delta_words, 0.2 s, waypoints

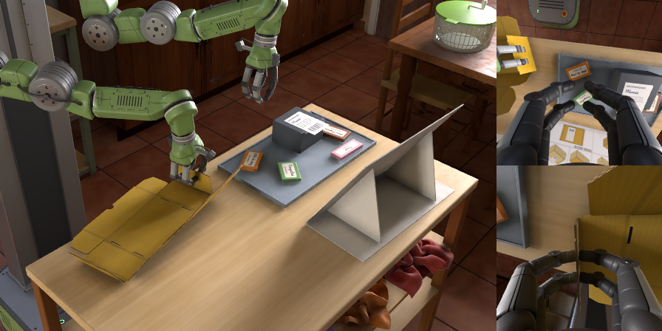R -129 1023 1356, 9 98 18, -50 20 -84, 0, tips 18 -8 130, 18 5 131, -18 6 131, -18 -8 131. L 49 851 1512, -9 99 -10, 60 13 79, 12, tips 18 14 147, 18 -14 146, -18 -14 147, -18 14 147. Base. Camera 1068, 1 59 81, 100 -3 0

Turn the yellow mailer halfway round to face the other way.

R right 25 down 1 near 19 tipaway 1 cw 12 tipright 2t500509495i500485490m500483488r500519486 L right 1 down 9 away 11 tipnear 1 cw 5 close 1i500500500m500500500r500500501 B500500500
